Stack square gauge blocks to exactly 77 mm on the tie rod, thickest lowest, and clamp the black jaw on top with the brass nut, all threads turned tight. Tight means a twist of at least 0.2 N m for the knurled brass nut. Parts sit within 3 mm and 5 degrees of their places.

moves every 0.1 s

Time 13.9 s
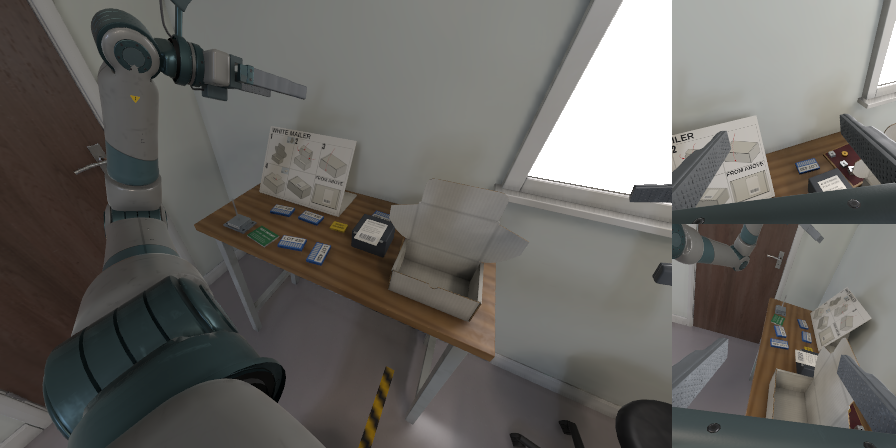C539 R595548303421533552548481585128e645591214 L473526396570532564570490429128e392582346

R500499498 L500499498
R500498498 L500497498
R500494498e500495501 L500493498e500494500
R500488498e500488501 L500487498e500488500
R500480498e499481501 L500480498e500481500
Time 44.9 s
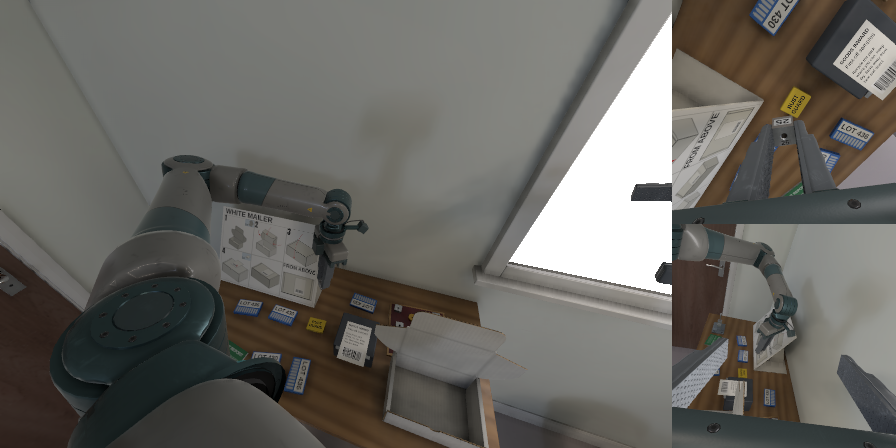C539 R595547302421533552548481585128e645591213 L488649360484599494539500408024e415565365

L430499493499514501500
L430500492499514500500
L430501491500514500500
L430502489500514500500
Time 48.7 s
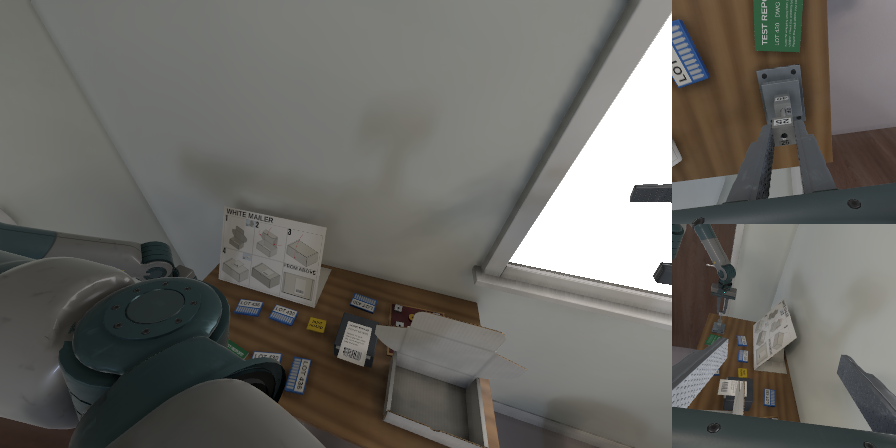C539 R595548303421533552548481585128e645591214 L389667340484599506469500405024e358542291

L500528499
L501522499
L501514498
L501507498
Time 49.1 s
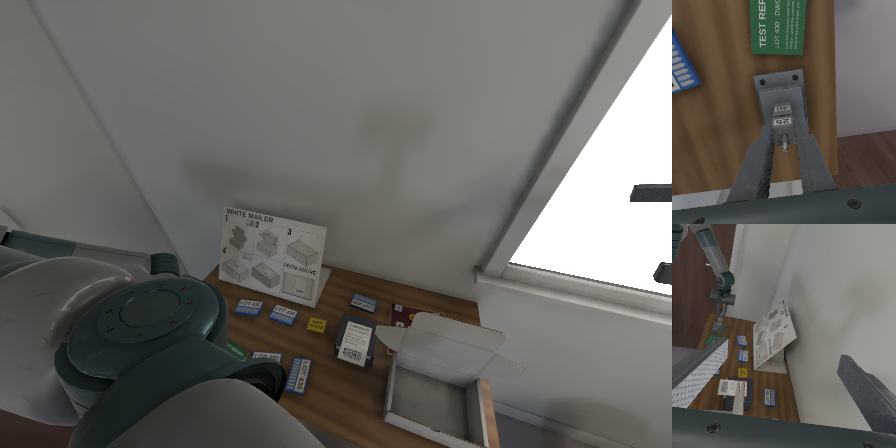C539 R595548303421533552548481585128e645591214 L389676340484599505469500405024e358547295

hold
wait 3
L500499499
hold
hold
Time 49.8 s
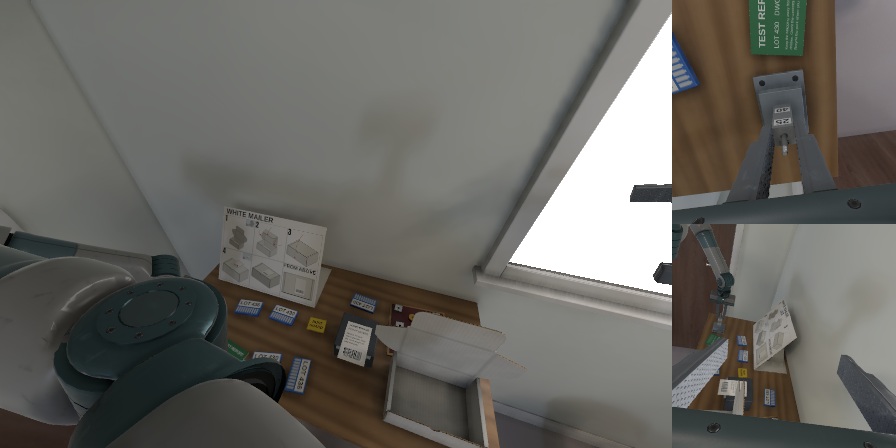C539 R595548303421533552548481585128e645591214 L389676340484599505469500405024e358547296

hold
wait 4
L500499499500500500518
hold
hold
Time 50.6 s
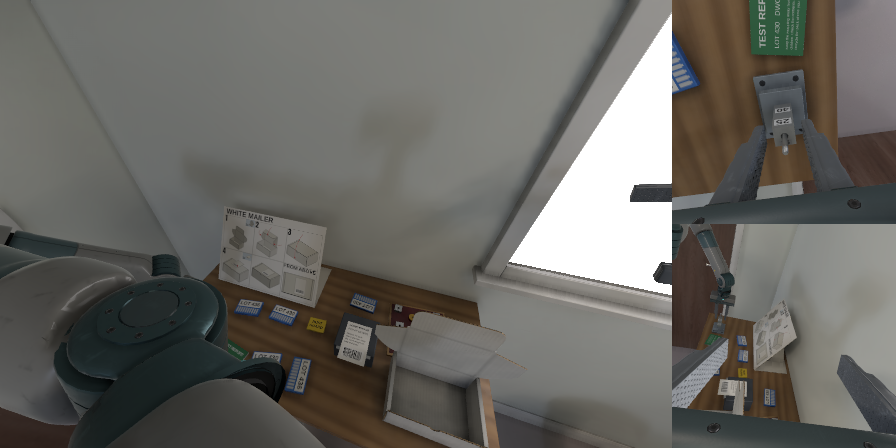C539 R595548303421533552548481585128e645591214 L389676340484599505469500405042e358547296

L500499498
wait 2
L500497498
L500490499
L500480499
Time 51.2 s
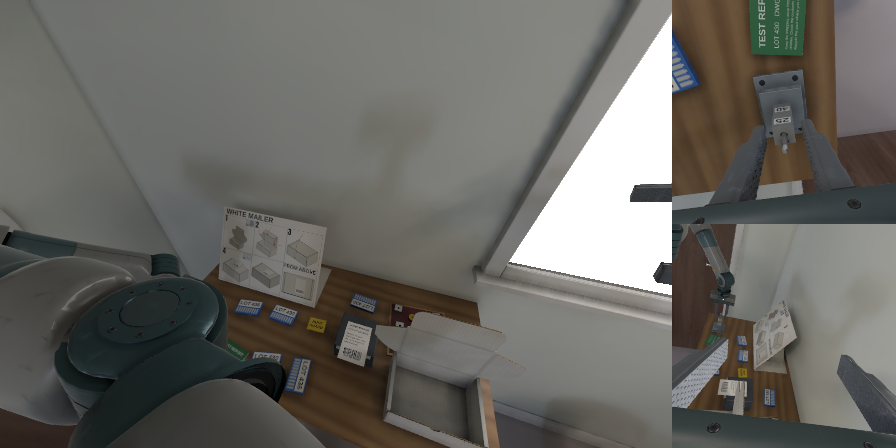C539 R595548303421533552548481585128e645591214 L389675340484599505469500405042e358547295

L500468499
L503462499500500499500e499479483
L513465500499500497500
L528473502498501495500
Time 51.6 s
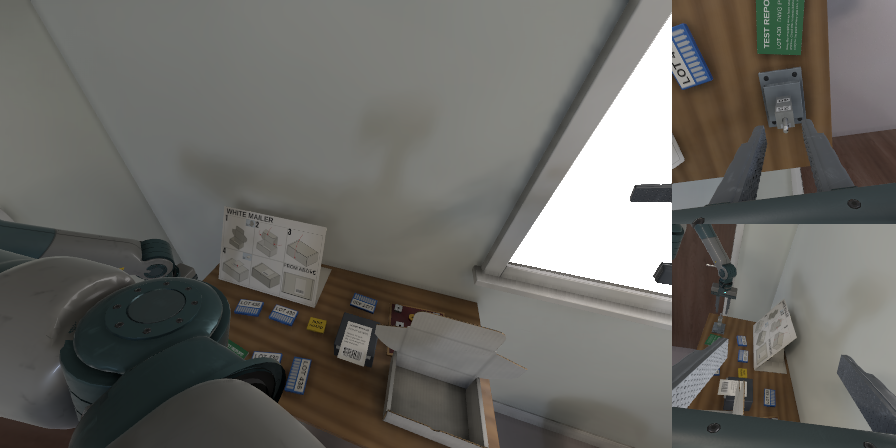C539 R595548303421533552548481585128e645591214 L391664340486599505469500405042e358540291

L546484506497501492500
L560492509497501491500e505512528
L569498511497501489500e507519535
L572501511497501489500e509522540
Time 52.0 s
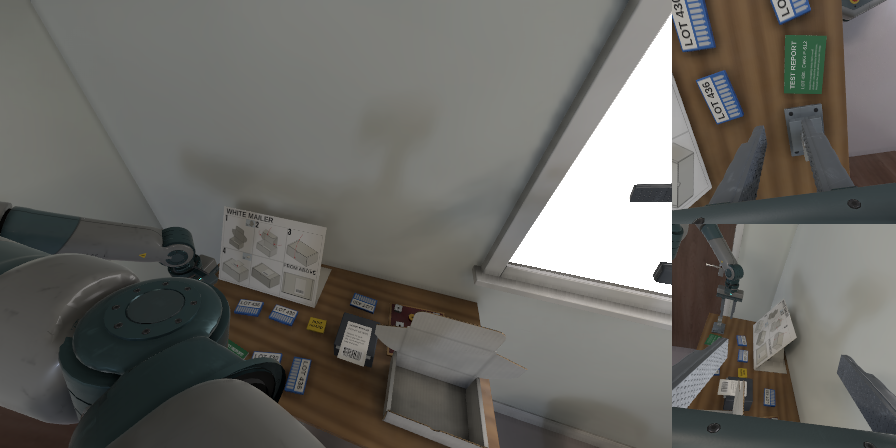C539 R595548303421533552548481585128e645591214 L411661343496600501468500405042e359542298

L573503510496501488500e513522545
L573503509496501488500e516522547
L573504509496501488500e519522548
L573504510496501488500e522520549
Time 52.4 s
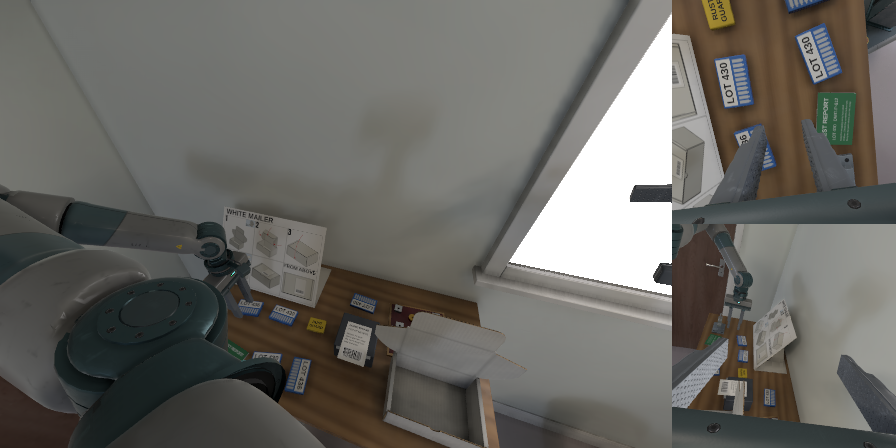C539 R595548303421533552548481585128e645591214 L432662347508600497467500405042e364550313

L572504510496501488500e526521549
L572503510496501488500
L572503510496501488500
L572503509496501488500
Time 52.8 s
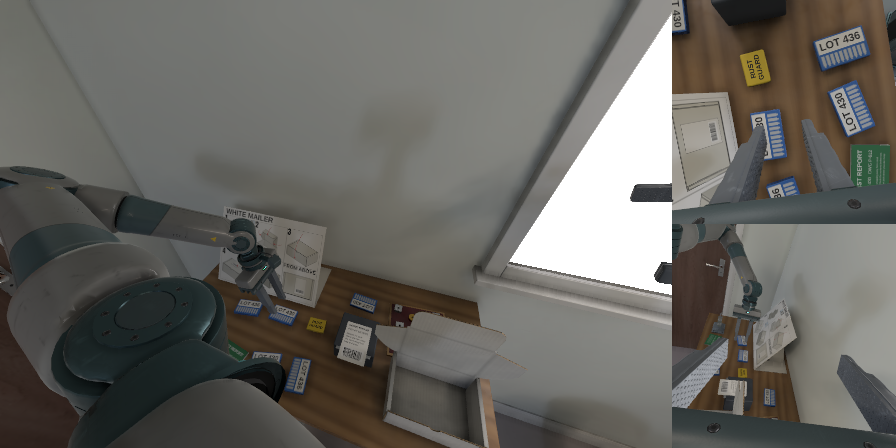C539 R595547303421533552548481585128e645591214 L459664351522597491466499406042e373556329

L573503509496501488500
L573503510496501488500
L572504510497501488500
L572505510497501488500
